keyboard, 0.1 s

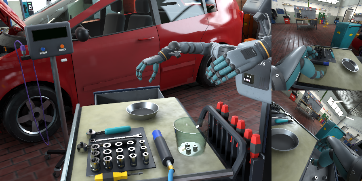R 25 427 1334, -35 93 -11, -89 -37 -27, 41, tips 15 19 124, 21 75 125, 4 75 125, -13 76 122, -27 77 109. L 253 266 850, -44 73 53, 85 14 51, 62, tips 15 -8 124, 21 -85 125, 4 -87 125, -12 -86 122, -27 -85 110. Camera 687, -2 34 94, 100 6 0

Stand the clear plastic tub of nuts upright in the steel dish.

L> a2 f6 w7 k4 l1 x14 thumb 1 -9 -1 index 0 5 0 middle 0 2 0 ring 0 2 0 little 0 1 0
